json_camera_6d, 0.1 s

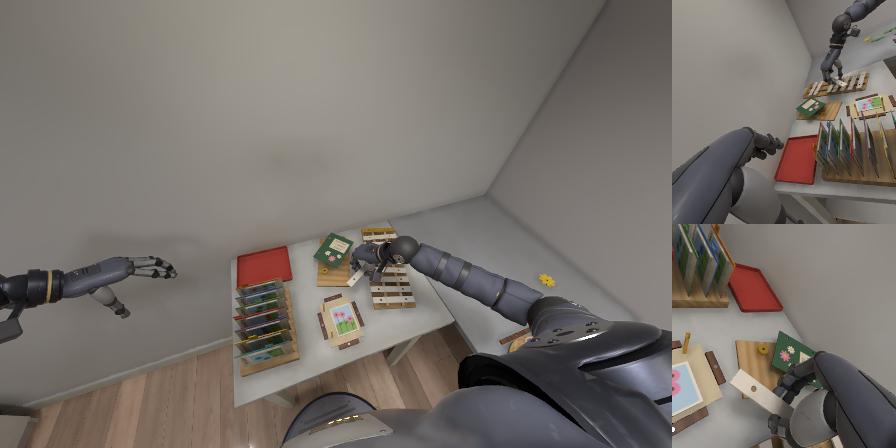R 87 156 757, 0 68 74, -76 -48 44, 18, tips 15 30 125, 24 63 125, 6 62 126, -10 41 59, -22 41 54. L -435 159 519, 23 60 77, -64 69 -35, 96, tips 15 12 123, 21 -106 124, 4 -106 125, -13 -107 122, -28 -104 102. Base. Camera 771, 0 -68 -74
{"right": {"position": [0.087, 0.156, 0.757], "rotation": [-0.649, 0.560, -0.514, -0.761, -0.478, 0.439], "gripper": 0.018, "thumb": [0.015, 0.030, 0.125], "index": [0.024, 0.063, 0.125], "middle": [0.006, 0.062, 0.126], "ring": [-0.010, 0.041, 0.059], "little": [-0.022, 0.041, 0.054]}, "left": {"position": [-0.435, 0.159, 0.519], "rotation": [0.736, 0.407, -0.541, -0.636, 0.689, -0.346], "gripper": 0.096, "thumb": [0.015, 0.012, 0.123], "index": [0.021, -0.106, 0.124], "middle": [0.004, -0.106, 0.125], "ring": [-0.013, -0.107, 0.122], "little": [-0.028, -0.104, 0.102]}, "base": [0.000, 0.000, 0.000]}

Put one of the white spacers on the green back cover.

{"right": {"position": [0.069, 0.172, 0.742], "rotation": [-0.524, 0.627, -0.576, -0.852, -0.387, 0.353], "gripper": 0.003, "thumb": [0.016, 0.036, 0.122], "index": [0.023, 0.061, 0.125], "middle": [0.006, 0.058, 0.124], "ring": [-0.010, 0.041, 0.060], "little": [-0.021, 0.040, 0.055]}, "left": {"position": [-0.435, 0.159, 0.519], "rotation": [0.736, 0.407, -0.541, -0.636, 0.689, -0.347], "gripper": 0.096, "thumb": [0.015, 0.012, 0.123], "index": [0.021, -0.106, 0.124], "middle": [0.004, -0.106, 0.125], "ring": [-0.013, -0.107, 0.122], "little": [-0.028, -0.104, 0.102]}, "base": [0.000, 0.000, 0.000]}
